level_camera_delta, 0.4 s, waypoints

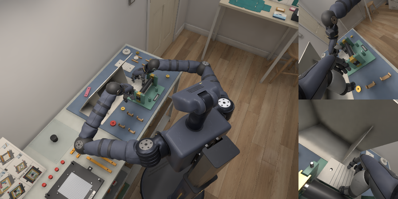R -38 1107 914, -1 99 -11, -87 5 49, 37, tips 16 10 125, 16 80 126, 6 45 63, -10 43 56, -22 42 51. L -89 1023 726, 0 100 0, -48 0 -88, 34, tips 15 -23 125, 21 -72 125, 4 -71 126, -12 -72 122, -27 -74 109. Base. Camera 1194, 3 82 57, 100 -4 0

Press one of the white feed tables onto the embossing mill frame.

R500504499501501503485t502533493i502468492m500500500r500499500l500500500 L500500500500500500501t500500500m500499500r500500500l500500500 B500500500
